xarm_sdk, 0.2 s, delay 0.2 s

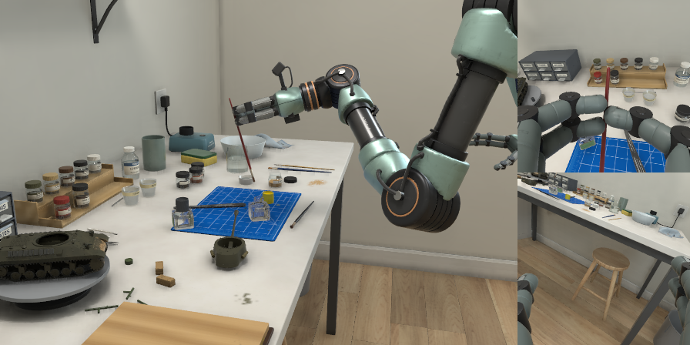R 499 -356 787, 36 92 -15, 90 -30 33, 126, tips 0 -75 146, 12 74 147, -12 74 147. L 496 484 969, 50 82 -27, 82 -55 -16, 0, tips 0 9 129, 12 -6 130, -12 -6 130. Camera -452 976 1162, 83 -48 -28, -50 -86 0
right.set_servo_cartesian([498.8, -356.3, 786.7, 114.2, -68.9, 136.1])
right.set_gripper_position(850)
right.move_thumb(0.0, -74.9, 145.6)
right.move_index(11.5, 73.6, 146.7)
right.move_middle(-11.5, 73.6, 146.7)
left.set_servo_cartesian([496.4, 483.9, 969.2, -148.8, -71.7, 26.1])
left.set_gripper_position(0)
left.move_thumb(0.0, 9.2, 129.4)
left.move_index(11.5, -5.6, 129.6)
left.move_middle(-11.5, -5.8, 130.2)

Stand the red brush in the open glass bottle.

right.set_servo_cartesian([499.0, -356.5, 786.5, 114.2, -68.9, 136.0])
left.set_servo_cartesian([469.8, 482.7, 957.7, -178.1, -79.2, 57.8])
left.move_thumb(0.0, 6.1, 128.0)
left.move_index(11.5, -1.5, 127.2)
left.move_middle(-11.5, -3.8, 128.0)
